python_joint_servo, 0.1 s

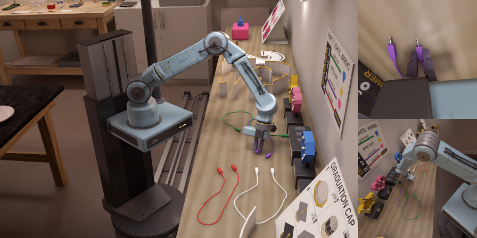R joints -41 56 -23 91 -13 47 90, 584 192 15, 8 -33 -94, -96 -26 1, 11. Torso joints 493. Base. Camera 1307 -903 888, -65 59 -48, 70 72 -7
arm.servo_j([-0.714, 0.972, -0.394, 1.586, -0.234, 0.821, 1.575])
arm.gripper.move(0.011)
torso.move(0.493)
base.move(0.000, 0.000, 0.000)

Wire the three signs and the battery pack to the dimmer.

arm.servo_j([-0.715, 0.963, -0.396, 1.587, -0.237, 0.828, 1.571])
arm.gripper.move(0.000)
